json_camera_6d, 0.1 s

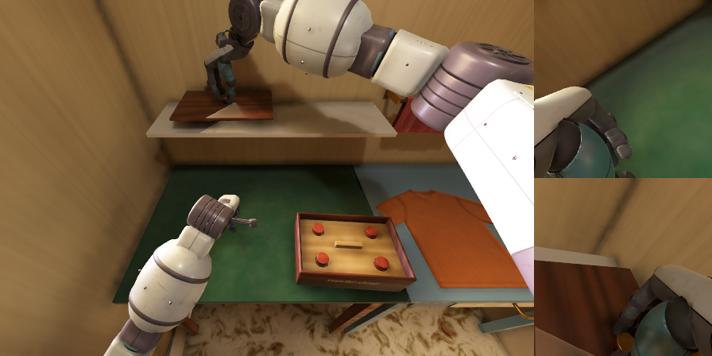R -137 -263 661, -1 69 72, -76 -47 44, 18, tips 21 39 153, 31 77 155, 5 76 154. L -118 160 726, -1 69 72, 5 72 -69, 17, tips 21 -39 153, 30 -76 154, 6 -77 154. Base. Head 0 46. Camera 681, 0 -70 -72
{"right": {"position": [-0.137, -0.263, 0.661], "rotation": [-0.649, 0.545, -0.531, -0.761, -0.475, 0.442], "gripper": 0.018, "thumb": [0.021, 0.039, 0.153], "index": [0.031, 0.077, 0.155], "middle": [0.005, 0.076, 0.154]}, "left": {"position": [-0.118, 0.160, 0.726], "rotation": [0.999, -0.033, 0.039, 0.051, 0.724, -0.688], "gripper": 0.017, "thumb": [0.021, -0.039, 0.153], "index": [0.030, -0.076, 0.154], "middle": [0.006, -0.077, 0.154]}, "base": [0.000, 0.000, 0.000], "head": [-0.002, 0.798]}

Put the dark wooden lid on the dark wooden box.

{"right": {"position": [-0.134, -0.264, 0.653], "rotation": [-0.648, 0.545, -0.532, -0.761, -0.474, 0.442], "gripper": 0.003, "thumb": [0.024, 0.064, 0.144], "index": [0.029, 0.059, 0.149], "middle": [0.006, 0.069, 0.151]}, "left": {"position": [-0.118, 0.160, 0.725], "rotation": [0.999, -0.033, 0.040, 0.051, 0.724, -0.687], "gripper": 0.017, "thumb": [0.021, -0.039, 0.153], "index": [0.030, -0.076, 0.155], "middle": [0.006, -0.077, 0.155]}, "base": [0.000, 0.000, 0.000], "head": [-0.002, 0.798]}
